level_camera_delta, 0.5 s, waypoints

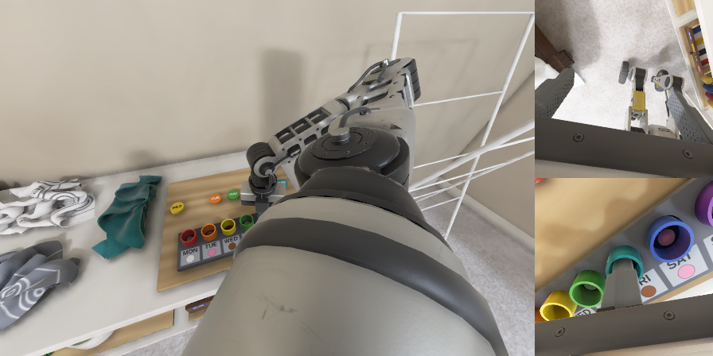R -10 445 311, 0 100 0, 100 0 -8, 0. L -403 186 -199, 0 100 0, 40 0 91, 110. Base. Head -66 43. Camera 491, 0 68 73, 100 0 0

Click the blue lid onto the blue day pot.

R502473499480500502530 L500500500 B501500499 E501500
